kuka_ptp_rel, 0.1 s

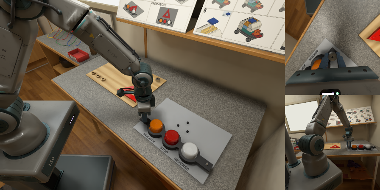R joints -26 33 -13 110 12 39 0, 520 127 832, 0 0 -100, -10 100 0, 25. Torso joints 455. Base. Camera 558 -289 1355, -7 73 -68, 100 5 -5

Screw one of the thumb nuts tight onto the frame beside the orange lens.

PTP_REL {A1 -2.15, A2 0.40, A3 -2.73, A4 0.00, A5 2.31, A6 0.34, A7 9.44}
GRIP(22.4)
